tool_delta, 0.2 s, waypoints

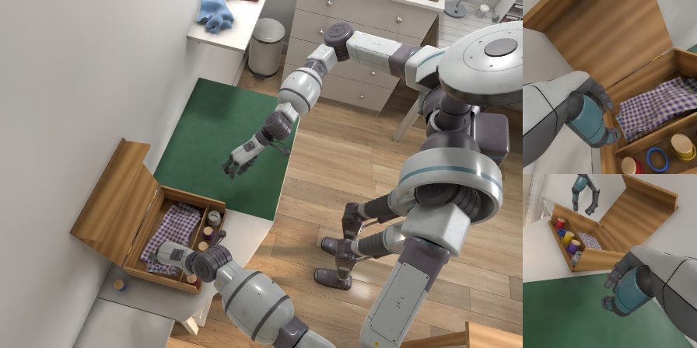R 10 1239 693, -25 96 -15, -85 -29 -45, 17, tips 22 39 153, 30 77 155, 5 76 155. L -186 1187 325, -15 99 5, 96 16 -24, 44, tips 21 -26 153, 30 -90 155, 6 -90 155. Base. Camera 1328, 8 87 49, 100 -9 0

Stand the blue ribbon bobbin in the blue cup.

R500500500500500500499t500500500i500500500m500500500 L472480500499499499500t500500500i500500500m500500500 B500500500
